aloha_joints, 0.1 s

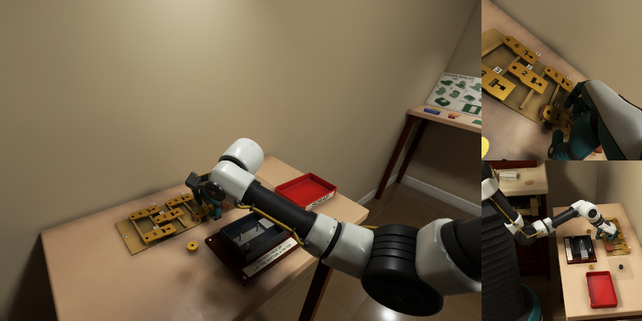R joints 19 15 83 -1 -69 25, 538 -376 882, -1 1 -100, 90 -44 -1, 24, tips 16 20 107, 16 74 107, 6 44 74, -10 41 66, -22 39 60. Torso joints 429. Base. Camera 276 65 1313, 33 -82 -47, -90 -42 9
[0.331, 0.259, 1.455, -0.013, -1.208, 0.443, 0.25, 0.016, 0.020, 0.107, 0.016, 0.074, 0.107, 0.006, 0.044, 0.074, -0.010, 0.041, 0.066, -0.022, 0.039, 0.060, 0.429, 0.000, 0.000, 0.000]

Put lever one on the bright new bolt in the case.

[0.328, 0.259, 1.447, -0.011, -1.195, 0.442, 0.25, 0.016, 0.019, 0.106, 0.016, 0.075, 0.108, 0.006, 0.044, 0.074, -0.010, 0.041, 0.066, -0.021, 0.039, 0.060, 0.429, 0.000, 0.000, 0.000]
